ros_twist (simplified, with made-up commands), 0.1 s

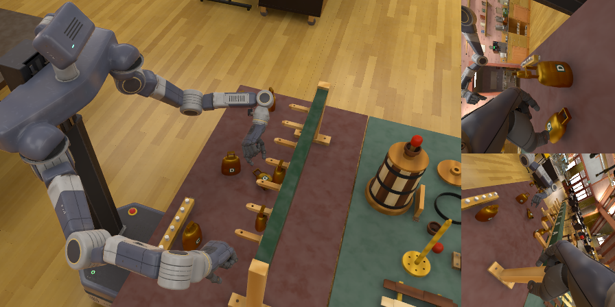R 638 -300 305, 34 1 -94, -3 100 0, 18, tips 15 24 125, 15 70 125, 6 43 74, -10 40 66, -22 39 60. L 557 277 88, 52 -37 -77, 58 82 0, 27, tips 14 -17 124, 15 -76 126, 6 -43 74, -10 -40 65, -22 -40 58. Base. Camera 815 -703 1256, -24 62 -75, 93 36 0

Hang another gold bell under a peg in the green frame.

right_twist: {linear: {x: 0.000, y: 0.000, z: 0.000}, angular: {x: 0.00, y: 0.00, z: 0.00}}
right_gripper: {position: 0.018}
right_thumb: {thumb_x: 0.000, thumb_y: 0.000, thumb_z: 0.000}
right_index: {index_x: 0.000, index_y: 0.000, index_z: 0.000}
right_middle: {middle_x: 0.000, middle_y: 0.000, middle_z: 0.000}
right_ring: {ring_x: 0.000, ring_y: 0.000, ring_z: 0.000}
right_little: {little_x: 0.000, little_y: 0.000, little_z: 0.000}
left_twist: {linear: {x: 0.001, y: 0.001, z: -0.054}, angular: {x: 0.00, y: 0.00, z: 0.00}}
left_gripper: {position: 0.026}
left_thumb: {thumb_x: 0.000, thumb_y: 0.000, thumb_z: 0.000}
left_index: {index_x: 0.000, index_y: 0.000, index_z: 0.000}
left_middle: {middle_x: 0.000, middle_y: 0.000, middle_z: 0.000}
left_ring: {ring_x: 0.000, ring_y: 0.000, ring_z: 0.000}
left_little: {little_x: 0.000, little_y: 0.000, little_z: 0.000}
cmd_vel: {linear: {x: 0.000, y: 0.000}, angular: {z: 0.00}}
